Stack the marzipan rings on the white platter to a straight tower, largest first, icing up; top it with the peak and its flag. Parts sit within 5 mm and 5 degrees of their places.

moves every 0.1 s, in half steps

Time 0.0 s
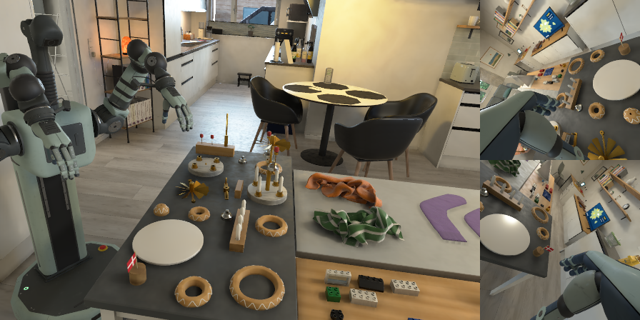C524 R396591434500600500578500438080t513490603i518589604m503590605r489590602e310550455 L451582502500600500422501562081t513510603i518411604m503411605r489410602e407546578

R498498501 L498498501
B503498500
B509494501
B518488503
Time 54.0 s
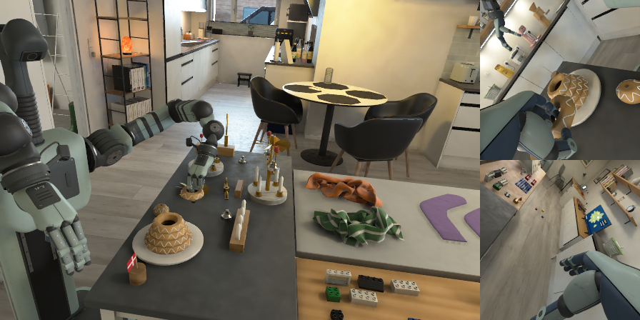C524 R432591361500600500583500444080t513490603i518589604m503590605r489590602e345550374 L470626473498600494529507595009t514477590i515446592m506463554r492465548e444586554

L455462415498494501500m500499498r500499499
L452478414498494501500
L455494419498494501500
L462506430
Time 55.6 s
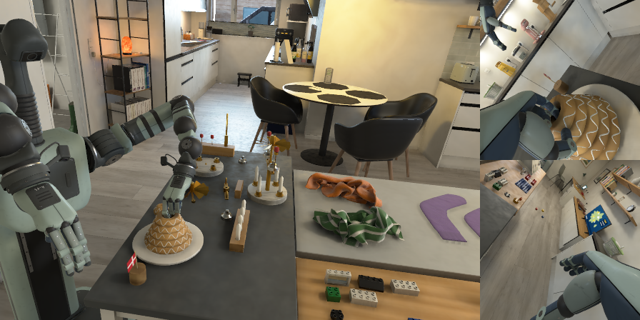C524 R432591361500600500583500444080t513490603i518589604m503590605r489590602e345550374 L458632448498600492523508597010t514476590i515446592m506462553r492465548e450579542

hold
hold
L498500501t501495498i501506497r500499499
Lt500498499i500502499r500500499
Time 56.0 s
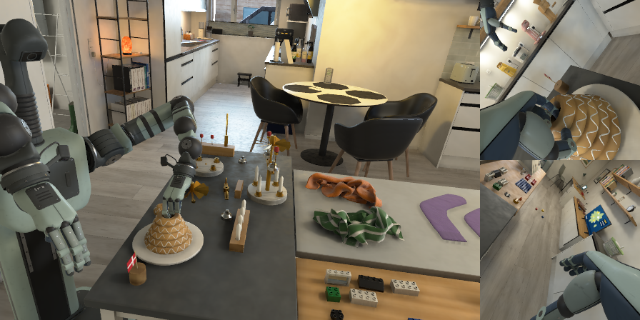C524 R432591361500600500583500444080t513490603i518589604m503590605r489590602e345550374 L458632448498600491523509597010t514476590i515446592m506462553r492464547e450580542

Lt500501500i500499500r500501500
L498498501r500501501
Lt500502500i500499500r500500501
L497498499i500499500
Lt499504500i499497500
Lt499505500i499494499m500501503r500501502
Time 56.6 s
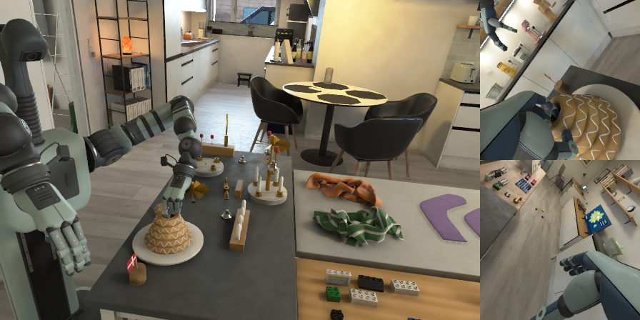C524 R432591361500600500583500444080t513490603i518589604m503590605r489590602e345550374 L458632448498600491523509597015t514480590i514443592m506462553r492465548e450580542

Li500496499m500500505r500501504
L498498501t500501500m500500505r500501505
L498492501m500500505r500501505
L498478501m500500505
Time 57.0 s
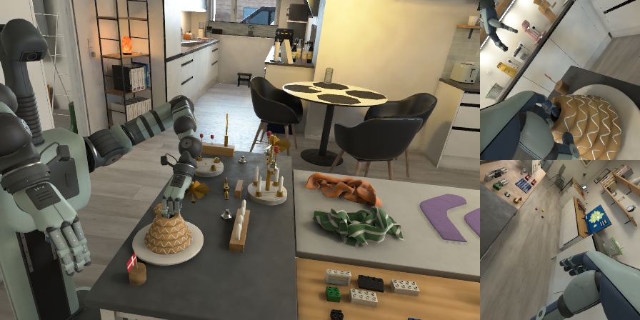C524 R432591361500600500583500444080t513490603i518589604m503590605r489590602e345550374 L458631448498600491523509597018t513482590i514440591m506463559r492466554e449580542

L495464504502502499500r500500502
L492454510502508499500
L484460527504516500500
L474484555504524500500
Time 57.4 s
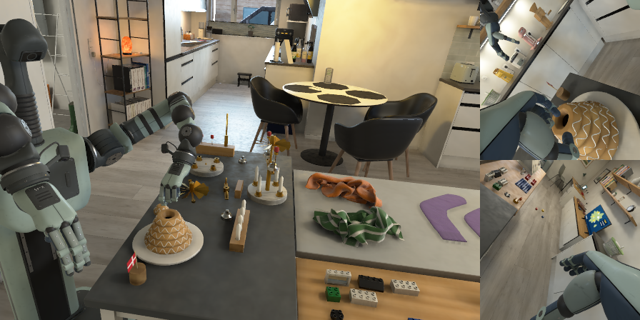C524 R432591361500600500583500444080t513490603i518589604m503590605r489590602e345550374 L456623452498600493532507595018t513482590i514440591m506463562r492466555e447577543

L467510574504528498500
L463526578505528498500
L464536576505528498500
L466542570505528498500e491546533
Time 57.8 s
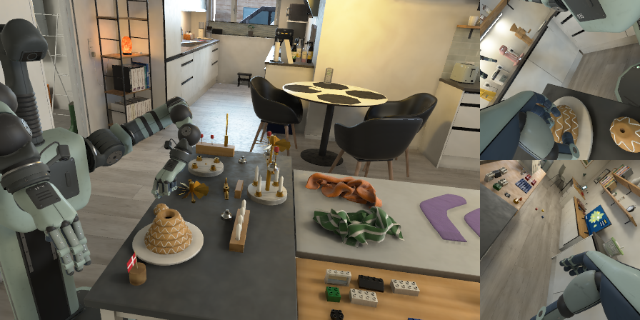C524 R432591361500600500583500444080t513490603i518589604m503590605r489590602e345550374 L449630469499600497551504586018t513482590i514440591m506463562r492466555e443584553

L468544565505528498500e494550527
L474542554504524498500
L480536538504518498500
L486528522504514498500
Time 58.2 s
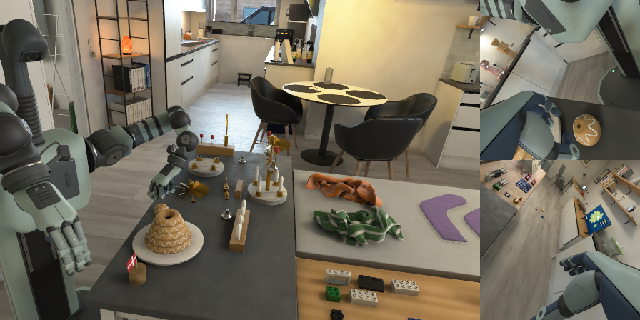C524 R432591361500600500583500444080t513490603i518589604m503590605r489590602e345550374 L444639480500600499565501576018t513482590i514440591m506463562r492466555e442594558

L493520510502508499500
L497510503502504499500
hold
hold
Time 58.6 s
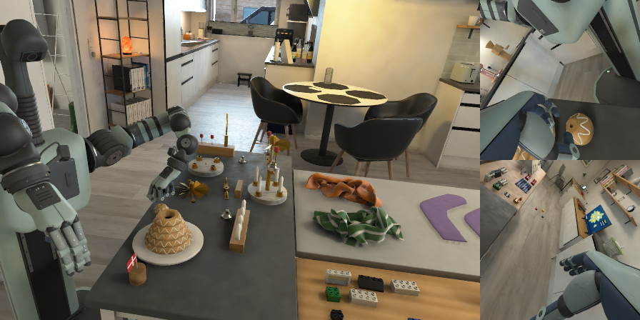C524 R432591361500600500583500444080t513490603i518589604m503590605r489590602e345550374 L444641481500600500567500574018t513482590i514440591m506463562r492466555e442594558

hold
Lt501501503i500497504m499501503
Lt501508510i500489511m499498517
Lt502519514i501479513m498480536
Lt499525509i503479508m500460537
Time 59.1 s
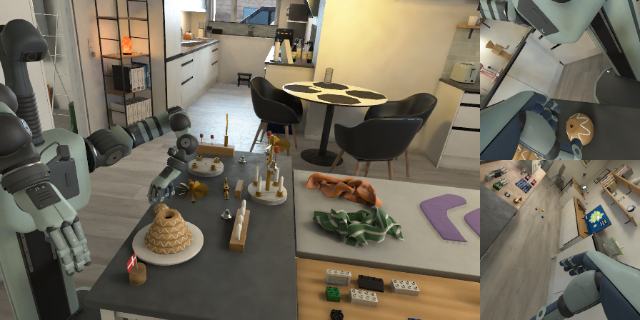C524 R432591361500600500583500444080t513490603i518589604m503590605r489590602e345550374 L444641481500600500567500574044t515495603i514422605m504454590r492466555e442594558

Lt499520503i505486502m501451524
Lt498510499i505494500m502469508
Lt499504499i503496499m501482500
hold
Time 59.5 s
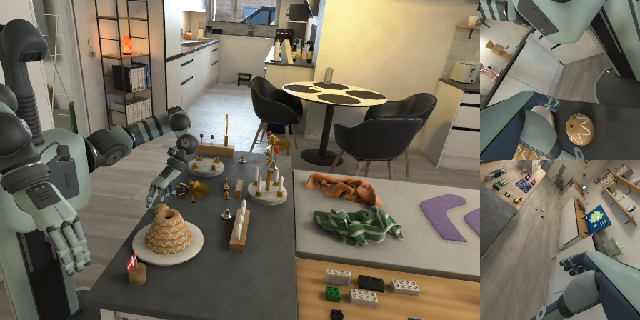C524 R432591361500600500583500444080t513490603i518589604m503590605r489590602e345550374 L444641481500600500567500574081t513510603i520412605m505413605r492466555e442594558

Lm500496500
hold
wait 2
L494514496t500492501i500504501m500504500
L493530494t500491501i500507501m500507500
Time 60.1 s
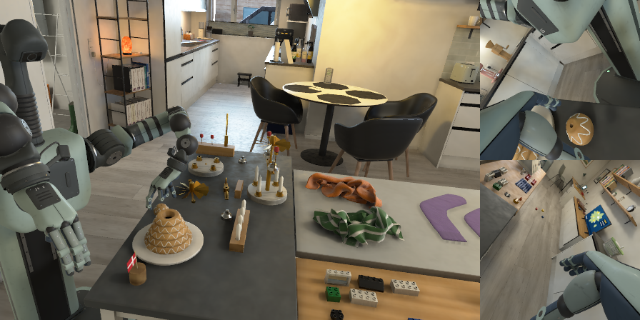C524 R432591361500600500583500444080t513490603i518589604m503590605r489590602e345550374 L443642480500600500567500574081t513508604i519413605m505411605r492466555e442594558

L494536496t500492501i500509500m500510500
L496534500t500494500i501506499m500510500
L497526499498500501500t500495500m500505500
L497516499i500498499m500504500
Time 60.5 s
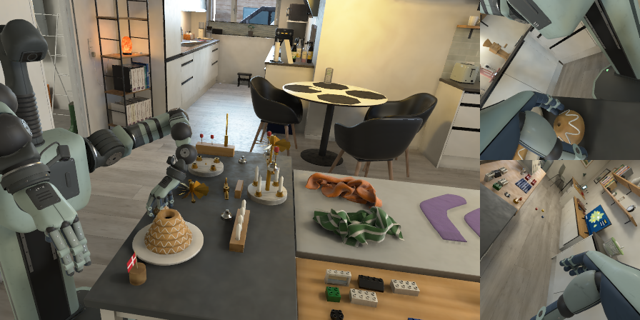C524 R432591361500600500583500444080t513490603i518589604m503590605r489590602e345550374 L443649480500600500567500574063t513499604i520424606m505422605r492466555e442597558

L498506501i500498500m500501500
Li500501500m500502501
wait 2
Lt499497501m500503501
L498506501t499494500i500503500m500505500
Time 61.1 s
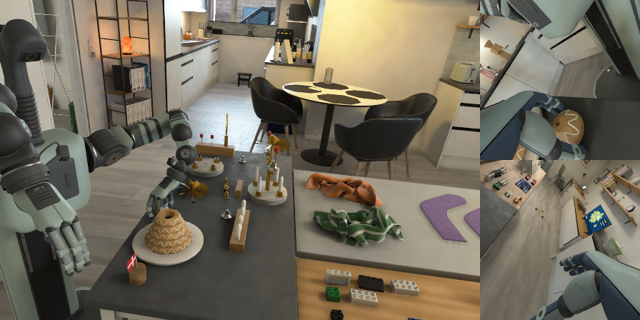C524 R432591361500600500583500444080t513490603i518589604m503590605r489590602e345550374 L443650480500600499567501574062t513498605i520425606m506423605r492466555e442597559

Li500504500
Lt500495500i500504500
Lt500494500i500504500m500505500
Lt500494500i500505500m500505501
Lm500505501
Lt500494500i500505500
Lt500494500i500505500m499505500
Li500505500
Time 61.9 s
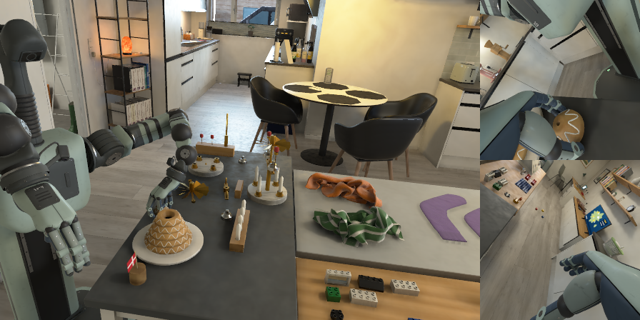C524 R432591361500600500583500444080t513490603i518589604m503590605r489590602e345550374 L443650479500600499567501574052t513493604i520431605m506426605r492466555e442597558

Li500505500
L499506503t500494500m500505500
Lm500505500
Lt500494500m500505500
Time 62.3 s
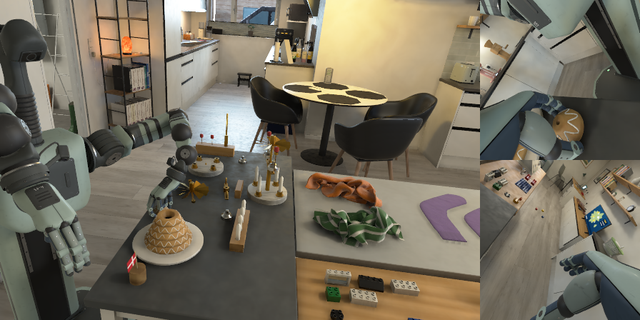C524 R432591361500600500583500444080t513490603i518589604m503590605r489590602e345550374 L443650479500600499567501574048t513492604i520432606m505431605r492466555e442597558

Lt500499500i499500500m500505500
Lm500505500
Lt500496500i499502500m500501500
Lt501491500i500504500m500502500r500500499
Lt501486499i499506499m500505499r500500497
Li499507499
Lt501486499i499507499m500506499
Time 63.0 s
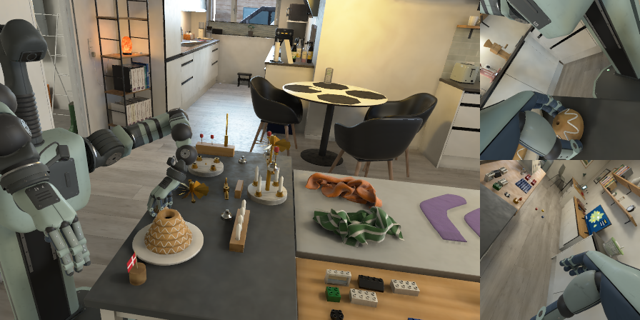C524 R432591361500600500583500444080t513490603i518589604m503590605r489590602e345550374 L443650480500600499567500574044t513490604i520433605m505434605r492466553e442597558

L498496501m500506499r500500498
L498486501r500500498
L498470501500502500500
L497458499500504500500i500507499m500506499r500500498
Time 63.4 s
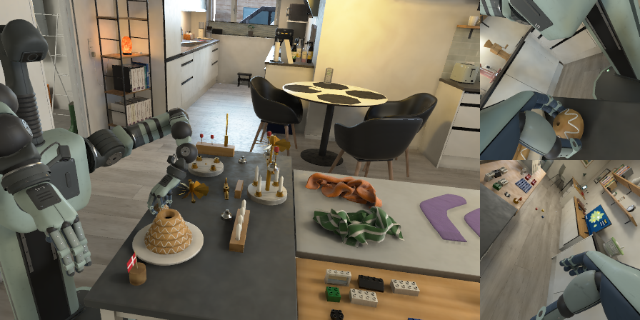C524 R432591361500600500583500444080t513490603i518589604m503590605r489590602e345550374 L443647480500600500567500574042t513488605i520433605m505434605r492466551e442596558

L499446492500508500500
L503436483500512500500
L510430465500514500500t500488498i499506500r500499498
L516426449500516500500
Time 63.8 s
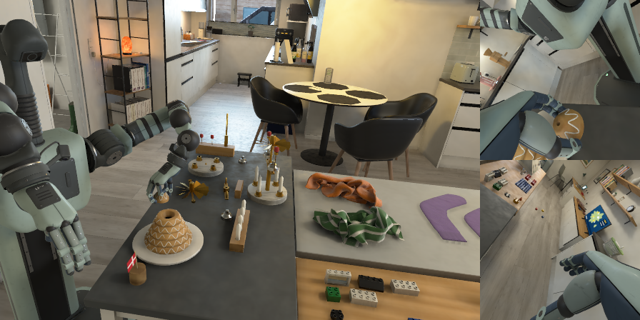C524 R432591361500600500583500444080t513490603i518589604m503590605r489590602e345550374 L444633476500600500573500568042t513488605i520434605m505435605r492466549e444585553

L521432434500518500500
L524442426500520500500
L527452420500518500500r500499499
L528460417500518500500
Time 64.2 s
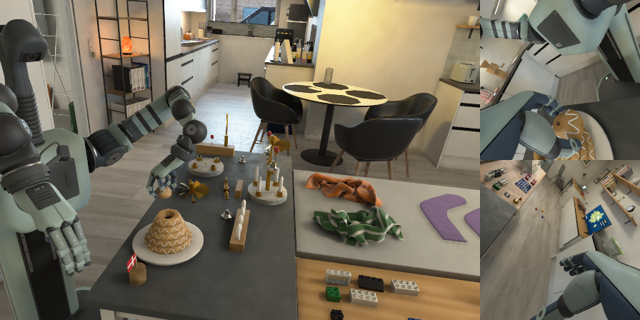C524 R432591361500600500583500444080t513490603i518589604m503590605r489590602e345550374 L450620460500600500582500557042t512488604i520434605m505435605r492465547e447569534

L525472423500516500500
L522486431497514499500
L518502448497512499500
L511516466500508500500
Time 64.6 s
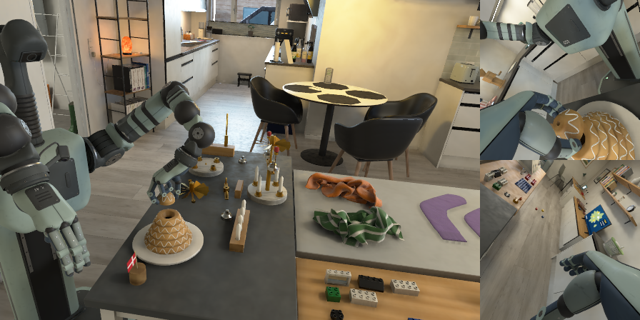C524 R432591361500600500583500444080t513490603i518589604m503590605r489590602e345550374 L455617445500600500588500548042t512488604i520434605m505435605r492464547e449562515

L505520482500506500500
L502518495
L500510500
hold
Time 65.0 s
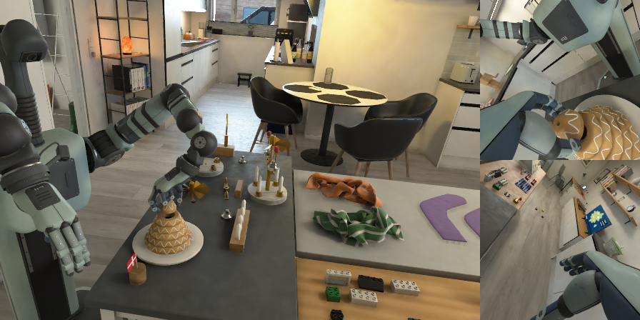C524 R432591361500600500583500444080t513490603i518589604m503590605r489590602e345550374 L456621442500600500589500545042t512488604i520434605m505435605r492464547e450563512

hold
hold
L498510501e509510496
L500518500e513514494
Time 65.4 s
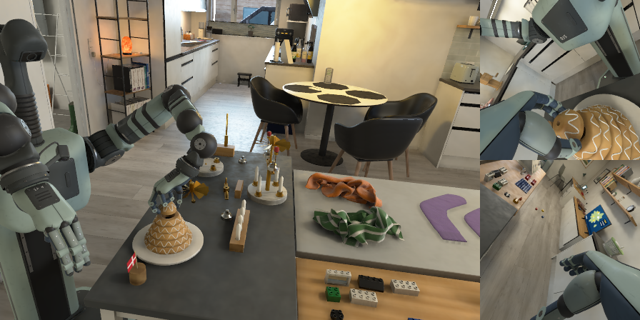C524 R432591361500600500583500444080t513490603i518589604m503590605r489590602e345550374 L456622442500600500589500545042t512488604i520434605m505435605r492464547e451564512

L500518500
L498512501
hold
hold
hold
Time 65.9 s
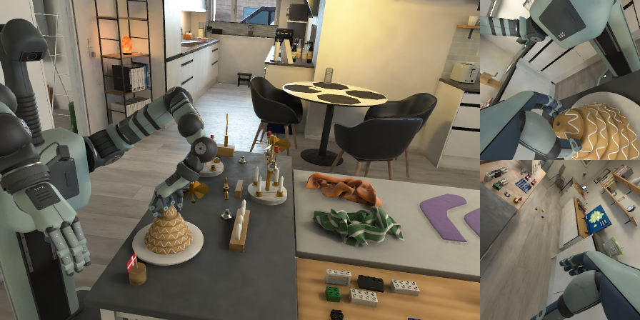C524 R432591361500600500583500444080t513490603i518589604m503590605r489590602e345550374 L457625442500600500589500545042t512488604i520434605m505435605r492464547e452566512

hold
L498500501t501494500i500503500m500503500
Lt500501500i500501500m500501500
L498500501i500499500m500499500
hold
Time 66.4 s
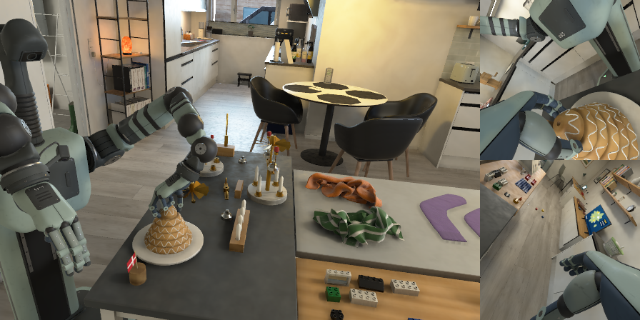C524 R432591361500600500583500444080t513490603i518589604m503590605r489590602e345550374 L457625442500600500589500545045t512491605i520433606m505434605r492464547e452566512

Lt500499500i500499500m500499500
Lt500501500i500499500m500499500
Lt500504500i500495500m500495500
Lt500508500i500492500m500491500r500501504
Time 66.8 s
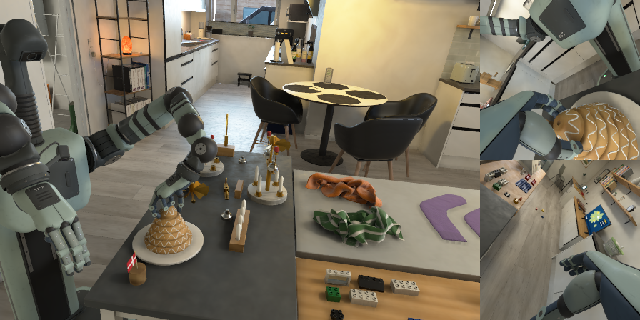C524 R432591361500600500583500444080t513490603i518589604m503590605r489590602e345550374 L457625442500600500589500545048t512492605i520431606m505432605r492464547e452566512

Lt500506500m500493500r500502506
Lt501500500i500499500m500499500r500501507
L498490501t501494500i500505500m500507500r500501505
L498474501t500490500i500509500m500510500r500500503
